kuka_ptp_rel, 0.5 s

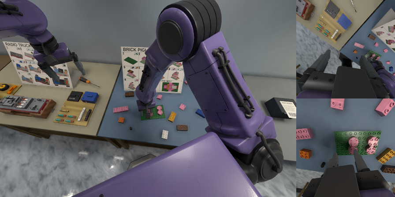R joints 134 -12 13 117 1 -18 32, 404 -134 59, 0 0 -100, -10 -99 0, 50. L joints 148 -3 14 79 18 -82 38, 560 145 340, 0 0 -100, 0 -100 0, 94. Torso joints 772. Base. Camera 114 -27 694, 50 -21 -84, -38 -92 0

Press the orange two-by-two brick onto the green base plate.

R: PTP_REL {A1 -4.48, A2 -3.49, A3 9.15, A4 -11.37, A5 -11.59, A6 -9.64, A7 -10.71}
L: PTP_REL {A1 0.02, A2 -0.07, A3 0.03, A4 0.03, A5 0.00, A6 0.03, A7 0.05}
